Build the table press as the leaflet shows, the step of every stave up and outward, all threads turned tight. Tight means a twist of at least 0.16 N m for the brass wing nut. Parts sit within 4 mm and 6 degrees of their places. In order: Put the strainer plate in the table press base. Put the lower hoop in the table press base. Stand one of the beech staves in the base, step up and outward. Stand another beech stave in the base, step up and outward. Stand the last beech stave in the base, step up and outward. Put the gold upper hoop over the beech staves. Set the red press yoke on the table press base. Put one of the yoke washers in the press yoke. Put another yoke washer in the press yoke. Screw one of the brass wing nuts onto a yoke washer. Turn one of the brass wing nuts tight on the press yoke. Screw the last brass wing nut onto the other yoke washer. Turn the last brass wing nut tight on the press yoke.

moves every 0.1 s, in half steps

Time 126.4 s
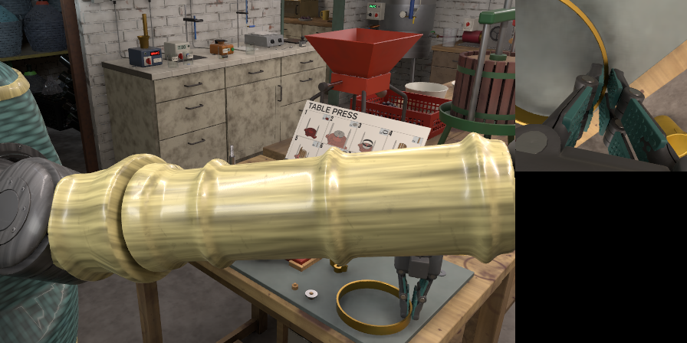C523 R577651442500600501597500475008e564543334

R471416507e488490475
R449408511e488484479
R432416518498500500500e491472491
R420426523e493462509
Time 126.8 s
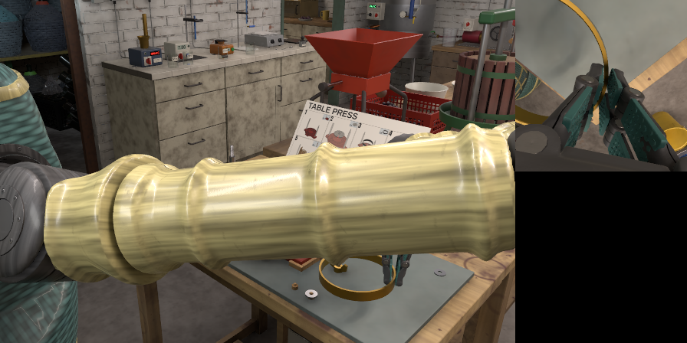C523 R568635444501600501597499475008e562539330

R411438528e496456526
R409444534
R408450540
R410454544e493438558
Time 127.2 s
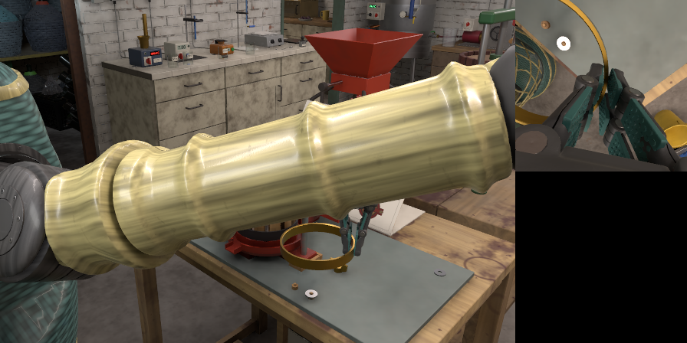C523 R546622452501600500597499475008e560526338

R413456552e492438568
R416456559502500500500e489436577
R422458567e484436589
R429460576e481440595
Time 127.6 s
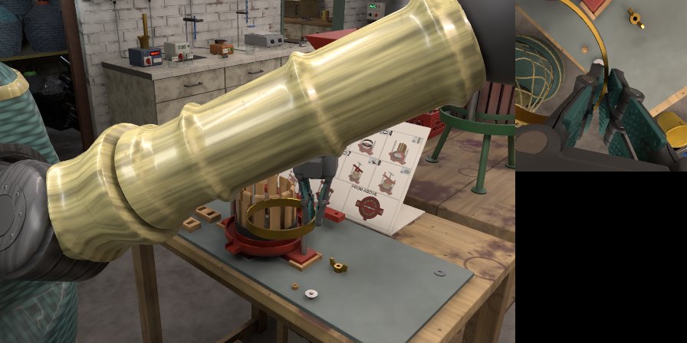C523 R529613465502600500597498475008e558512355

R440464585e479446602
R451466594500500502500e478454606
R465472599e478466604
R478476606e479476602
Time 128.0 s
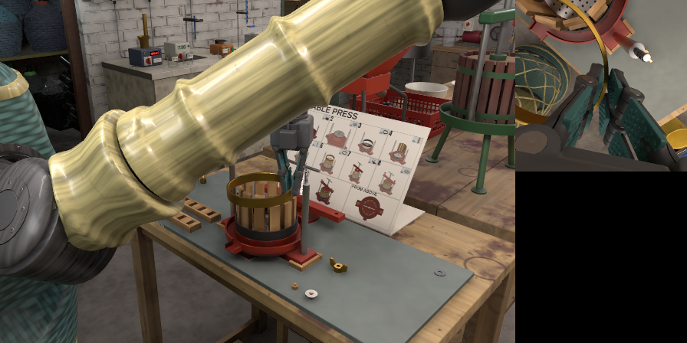C523 R519606485502600499597498475008e552501378

R496484608e481488599
R510494605502500500500e486500591
R520508590e491512577
R522518570e497516560
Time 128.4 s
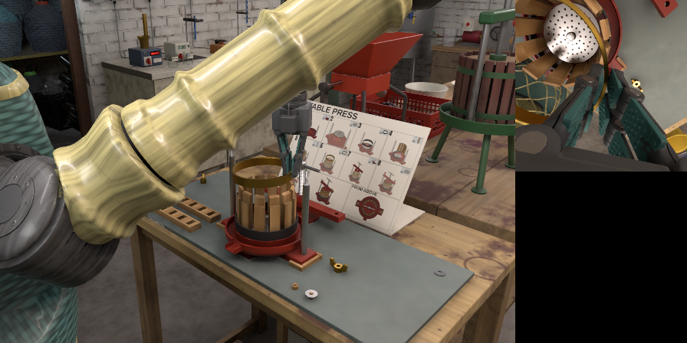C523 R522607506502600499597498475008e549500398

R516522542e501516538
R506522519e502512518
R502514504502498500500e503510506
R500504502
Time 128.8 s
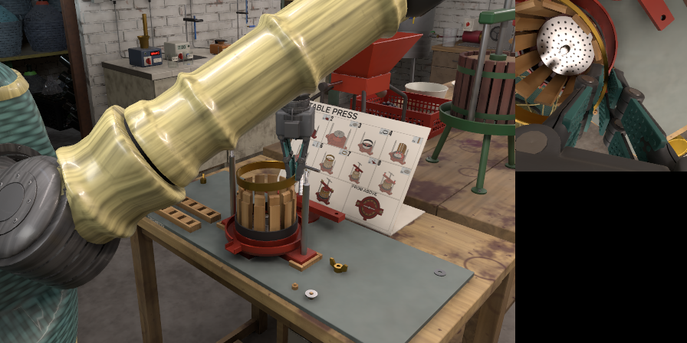C523 R523610510503600500597497476008e549502404

hold
hold
R496506500500500498500
R494514499498502496500
R494518501499502494500
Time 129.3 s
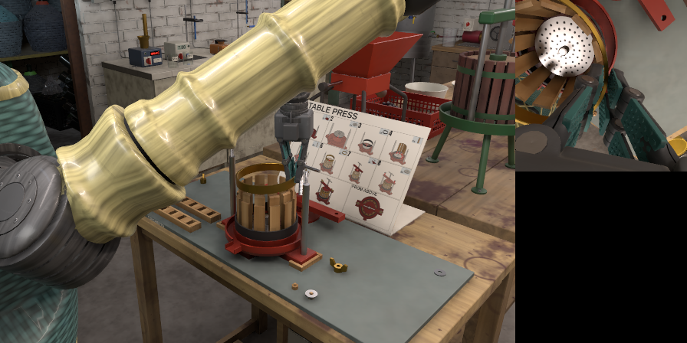C523 R523612510504600499597496475008e548502406

R496518502
R498516498500500498500
R500514498500500500510
R500508500500500500508
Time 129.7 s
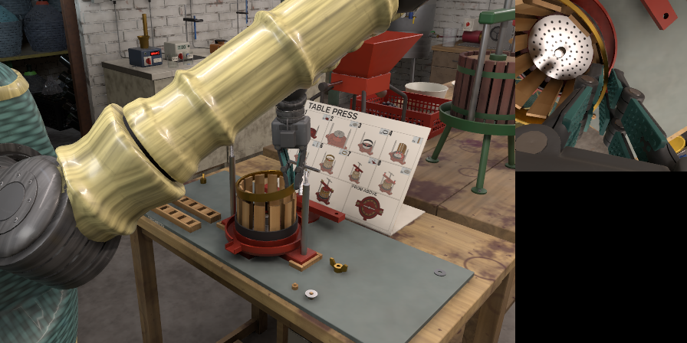C523 R523616510507600499597493475013e547502409

hold
hold
hold
hold
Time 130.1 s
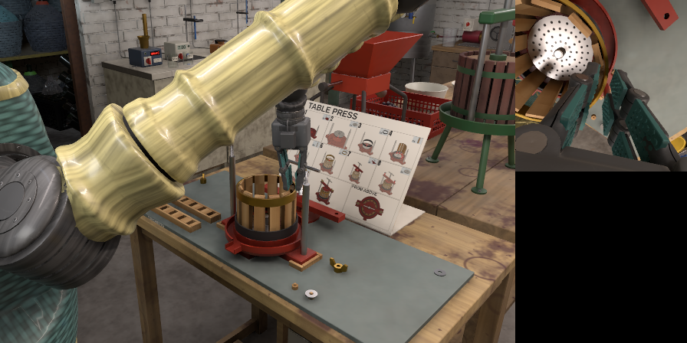C523 R523617510507600499597493475016e547502409

hold
hold
hold
hold
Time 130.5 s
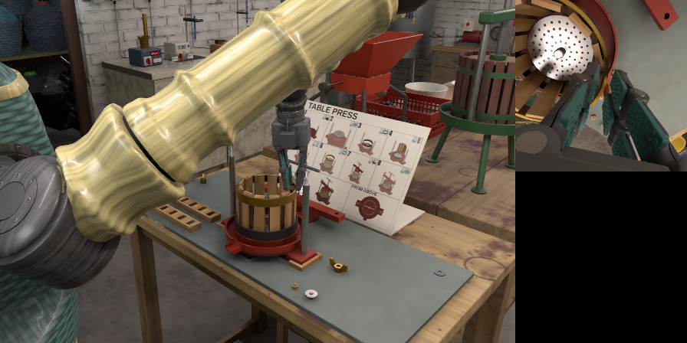C523 R523617510507600499597493475016e547502409

R500474502500492500500e503500488
R499448506500482502505e504494478
R503436516500474502500e502494482
R503440528500468502509e501498494
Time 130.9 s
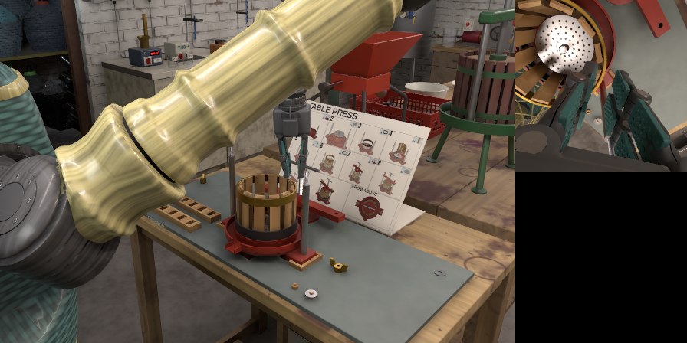C523 R523608511506600500599494487021e547501406

R508450543500466502500e501506510
R509460553500464502507
R512470563500464502500
R514476570500466502506
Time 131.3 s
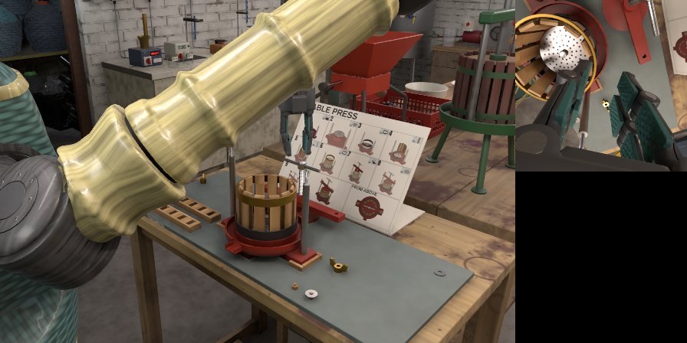C523 R525598522504600501599495513033e547502410

R513482576500464502500e495526552
R513488576500464502505e497532554
R514496572500464502500
R514504568502466502500
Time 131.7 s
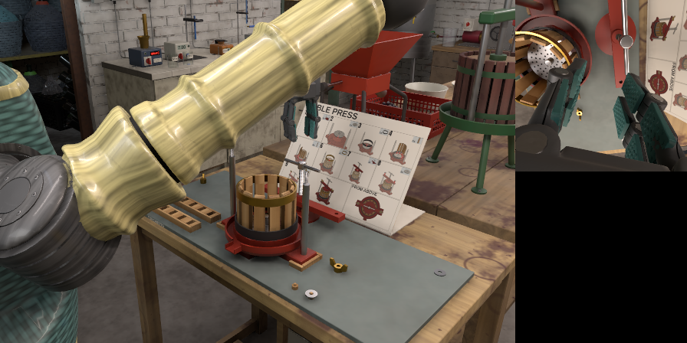C523 R528595539502600501592498540044e545509423

R511514559502466502500
R508526549500464502500
R505540537500466500500e503542534
R504548524500470500500
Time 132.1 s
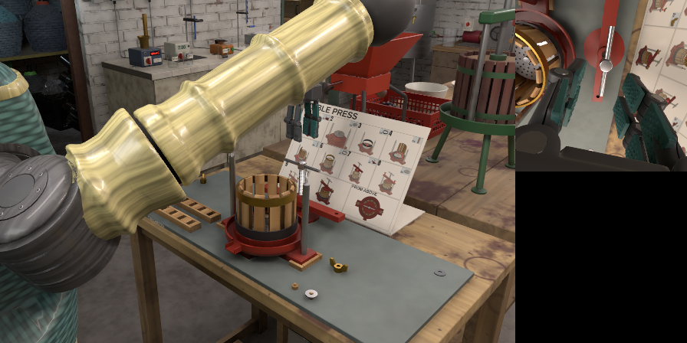C523 R530601550500600501578499562044e544516433

R503540512500478500500
R500526504502486500500
R498512500502494500500
hold
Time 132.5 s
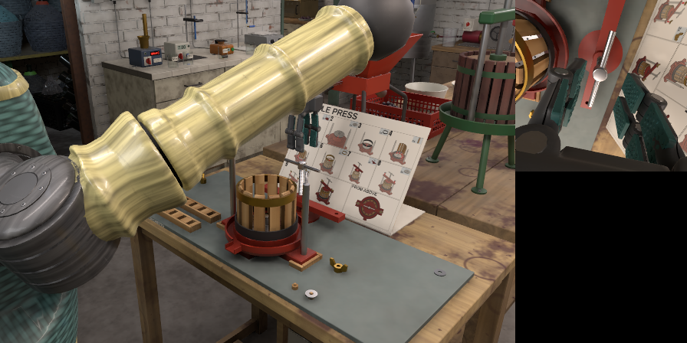C523 R531607551500600501570500571044e545521435

hold
R500524498
R498548498
R498560498498500500500e507528511
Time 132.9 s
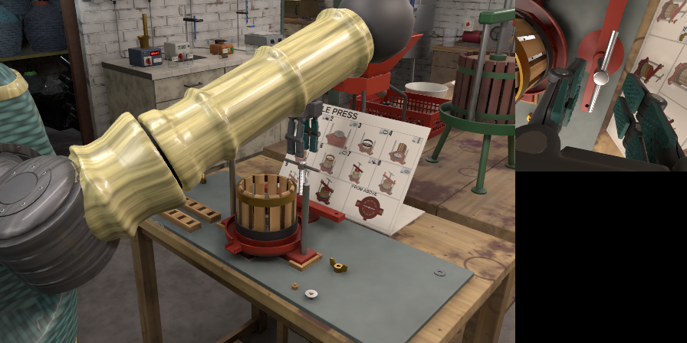C523 R531611551500600501570500571044e546523436

R500558498
R500544498
R498528500
R498512500
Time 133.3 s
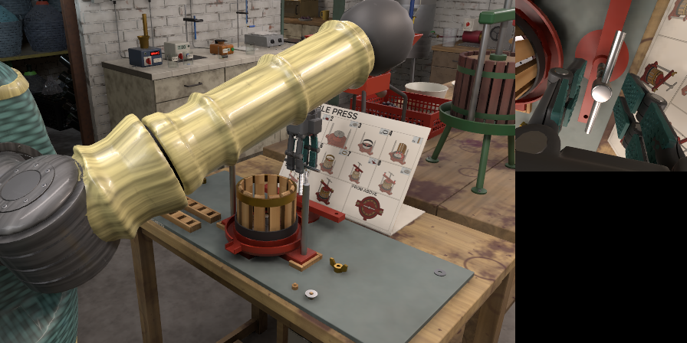C523 R531623551500600500570500571044e546527438

hold
hold
hold
R498498502500500500460
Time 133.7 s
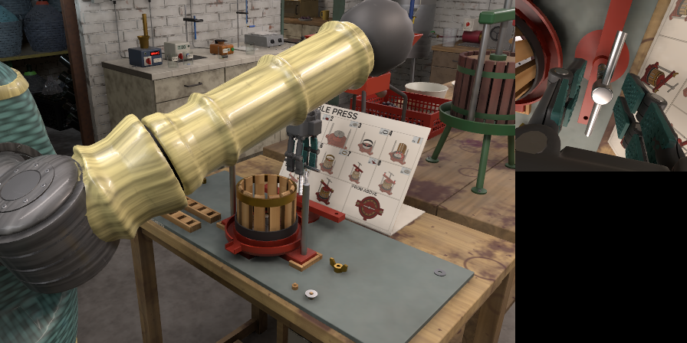C523 R531623551500600500570500571044e547527438

R498498502500500500460
R500500500500500500461
hold
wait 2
R498484500
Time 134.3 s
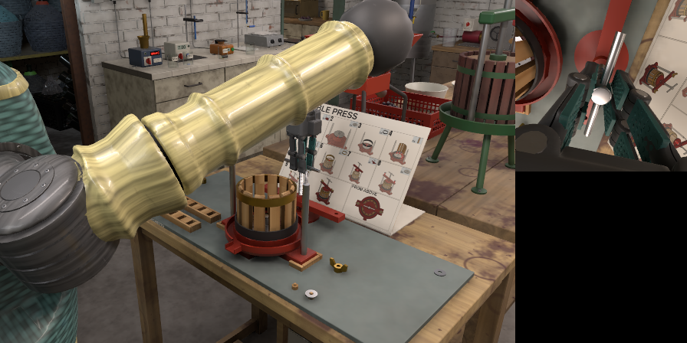C523 R531623551500600500570500571019e547527438

R498456500
R498420500e495470484
R494384497e494460477
R493376493
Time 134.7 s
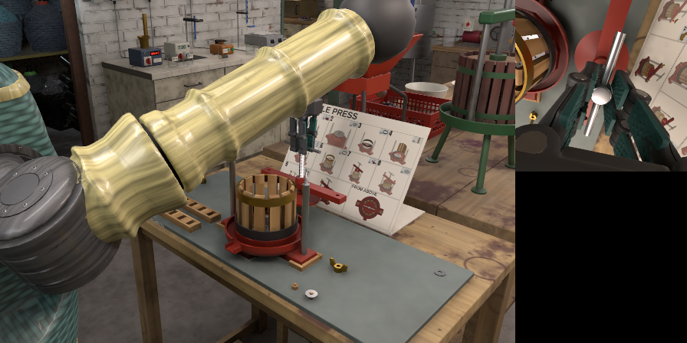C523 R530606550500600500570500571019e546522435

R493380489
R488388483e493452469
R482388474
R474396459
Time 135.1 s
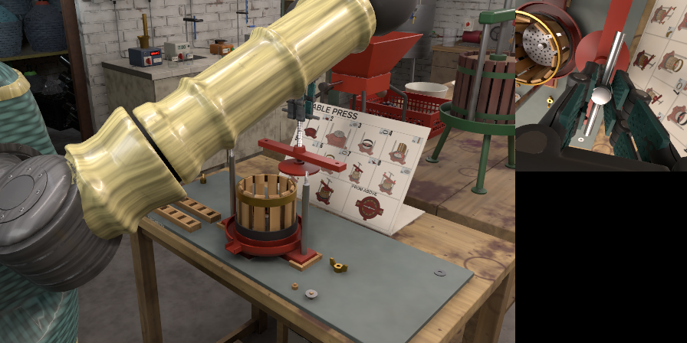C523 R528583546500600500570500571019e544511428

R465406449
R456418436e504460438
R449434425
R447452417
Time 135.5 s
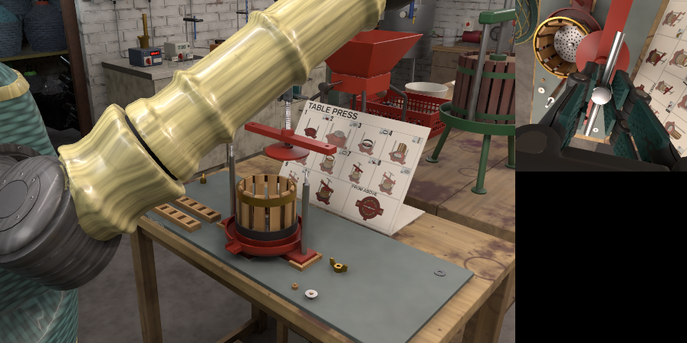C523 R518569531500600500570500571019e544501416

R444466415e509474428
R445482421
R456500436
R470514457
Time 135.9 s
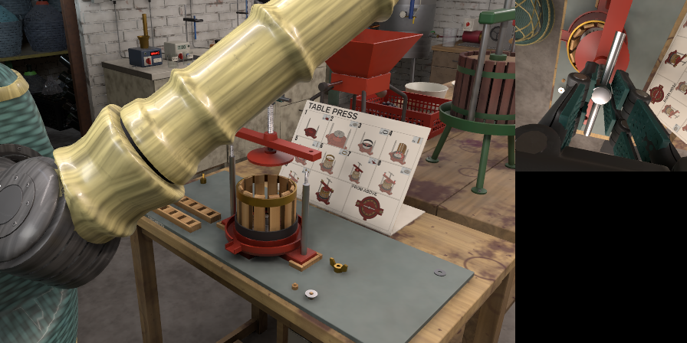C523 R508567515500600501570500571019e545497402

R484520478
R495516491
hold
hold
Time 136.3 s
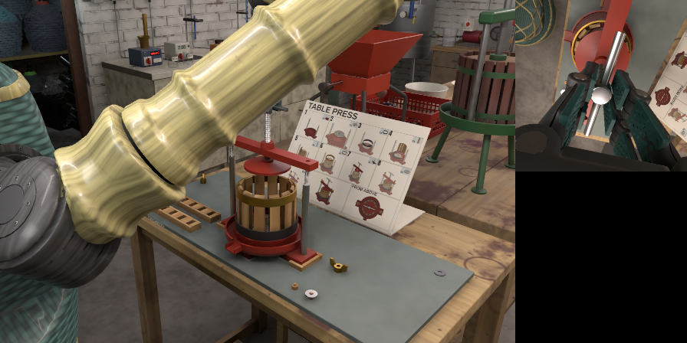C523 R507571514500600500570500571019e546497401

hold
hold
hold
R498500500e506508503
R498506500500500502500e508512505
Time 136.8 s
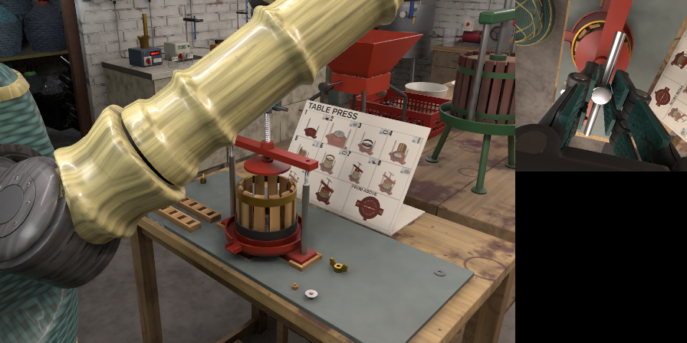C523 R507572514500600500570500571019e547498401

R498508500
R498506500
R498504498
R496504498
